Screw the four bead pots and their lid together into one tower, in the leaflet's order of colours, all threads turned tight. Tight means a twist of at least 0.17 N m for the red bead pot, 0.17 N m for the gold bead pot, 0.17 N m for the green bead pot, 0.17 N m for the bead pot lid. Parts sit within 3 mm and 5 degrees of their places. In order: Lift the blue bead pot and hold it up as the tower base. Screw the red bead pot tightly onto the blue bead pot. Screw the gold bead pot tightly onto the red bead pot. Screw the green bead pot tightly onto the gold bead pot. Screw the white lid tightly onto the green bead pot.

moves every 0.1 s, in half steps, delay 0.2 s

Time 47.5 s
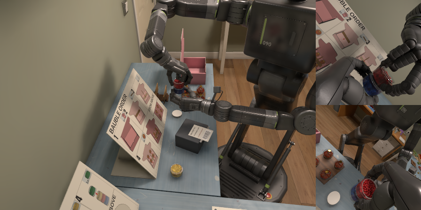C540 R513648467500600501600500496044t514517624i524576625m506576625r490541557l478541552e504583533 L512658465462501592592500538046t514486624i523426626m506426625r490462558l478458551e629660409

R502498501499610502500
R502498501498610504500
R502498501499606502500
R501498498501598503500
R501498498501588503500
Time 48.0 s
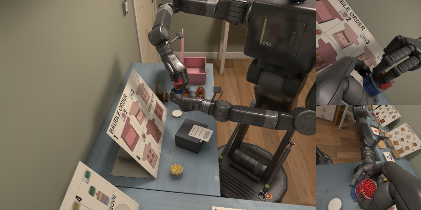C540 R513648467500600501553501415044t515517624i524576625m506576625r490542556l478541551e512586557 L512658466462501592592500538046t515486624i523426626m506426625r490462558l478458551e628660409

R501498498501584503500
R502500501501582503500
R502500501501584503500
R500500500499584502500
R499498497499584502500
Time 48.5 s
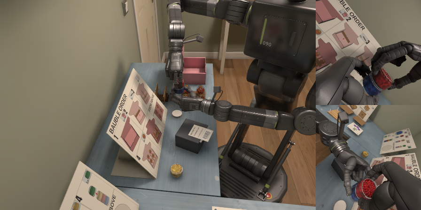C540 R513648467500600501479501402044t516517624i524576625m506576625r490542556l478541551e518590567 L512658466462501592592500538046t515486624i523426626m506426625r490462558l478458551e628660409

R499498497500590500500e466476448
R501498498502598501500
R501498498502602501500
R501500498502608501500e449468378
R500500500501606503500
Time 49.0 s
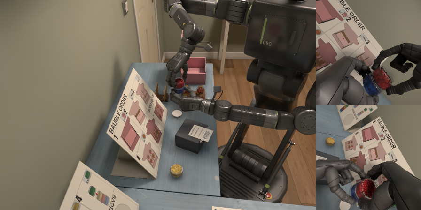C540 R512648467500600501416501446044t516517624i524576625m506576625r490542556l478541551e512586557 L512658466462501592592500538046t515486624i523426626m506426625r490462558l478458551e628660409

R502498501501596503500
R502498501502576501500e484492419
R501498503500552500500
R503498504500530500500
hold
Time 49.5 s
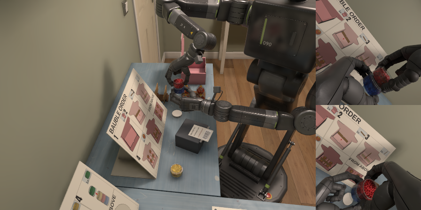C540 R512648467500600501402499521044t510517624i524575625m507577625r490542556l478541551e504581530 L512658466462501593593500538046t515486624i523425626m506426625r490462558l478458551e628660409

Rt510532492r500501499
hold
Rt511532492
Rt507520496i498491498m499489497
Rt501504500i500498500m500498500
Rt499499500i500501500m500501500
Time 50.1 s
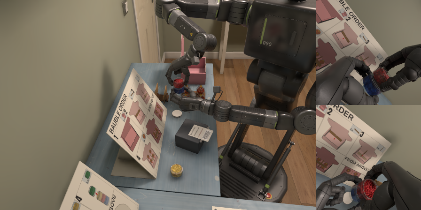C540 R512648467500600501404500529044t511517624i524575625m507577625r490543556l478541551e503581527 L512658466463501593593500537046t515486624i523426626m506426625r490462558l478458551e628660409

Rt500499500i500502500m500502500
Rt501499500i499502500m500502500
Rt501498500i499502500m500503500
Rt502493500i499507500m500507500r500499502l500499502
Rt503489500i500512500m499511500r500499504l500499503
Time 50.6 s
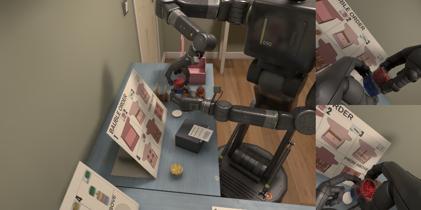C540 R512648467500600501404500529050t511513624i524577625m507579626r490543556l478541551e503581527 L512658465462501592592500538046t514486624i523426626m506426625r490462558l478458551e628660409

Rt503489500i500513500m499512500r500497505l501497504
Rt502494500i500508500m499506500r500498506l501499505
Rr500500504
Rt501500500r500500504l500500503
R503492499
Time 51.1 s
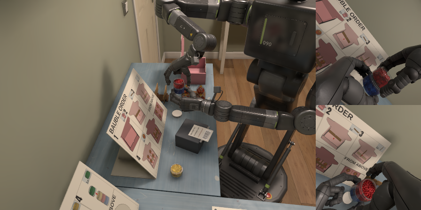C540 R512648467500600501404500530075t514502624i524592625m506592626r490540562l479539556e503581527 L512658465462501592592500538046t514486624i523426626m506426625r490462558l478458551e628660409

R503478499r500500502l500500502
R504460497r500500501e505476503
R503440495e510452503
R500436475502490501500e508450493
R491460432500472500500e503468468
